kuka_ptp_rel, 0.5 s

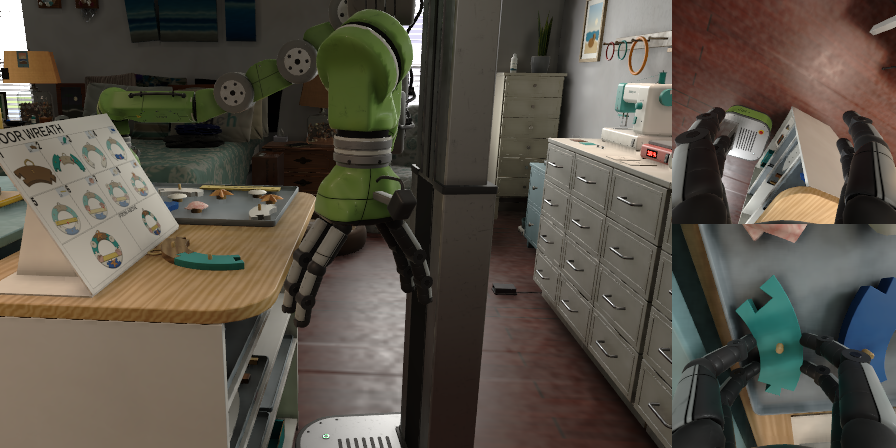R joints 7 49 4 37 35 -109 -138, 665 -265 20, 0 1 -100, -97 24 0, 45, tips 18 -37 146, 18 24 146, -18 26 146, -18 -36 146. L joints 78 -11 75 49 120 148 -119, 171 619 120, 0 0 -100, 95 33 0, 126, tips 18 74 147, 18 -74 147, -18 -74 147, -18 74 147. Torso joints 769. Base. Camera 254 1179 359, -10 -96 -26, -100 10 1

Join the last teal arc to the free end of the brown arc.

R: PTP_REL {A1 -0.23, A2 -6.80, A3 9.13, A4 5.82, A5 6.33, A6 -11.91, A7 12.25}
R: GRIP(30.3)
L: PTP_REL {A1 0.07, A2 -0.01, A3 0.02, A4 -0.01, A5 0.02, A6 0.00, A7 -0.06}
